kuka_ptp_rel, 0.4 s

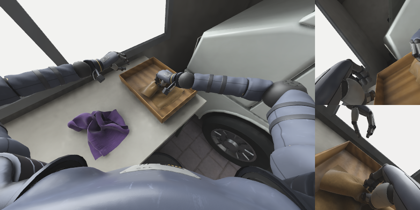R joints 76 33 -97 102 28 -32 57, 572 22 54, 26 26 -93, 66 65 36, 2, tips 14 37 124, 22 55 126, 4 53 126, -13 50 122, -27 50 109. L joints 82 65 -101 98 28 7 54, 628 220 137, 49 -42 -77, -58 50 -64, 20, tips 15 -29 124, 21 -64 125, 4 -65 125, -13 -64 122, -28 -67 109. Torso joints 618. Base. Head 3 58. Camera 119 3 535, 53 3 -85, 6 -100 0

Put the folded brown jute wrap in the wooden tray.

R: PTP_REL {A1 3.57, A2 -3.64, A3 -3.69, A4 -4.45, A5 8.79, A6 -0.11, A7 -3.70}
R: GRIP(0.0)
L: PTP_REL {A1 0.01, A2 0.02, A3 0.09, A4 0.21, A5 0.00, A6 -0.24, A7 -0.05}
L: GRIP(20.3)
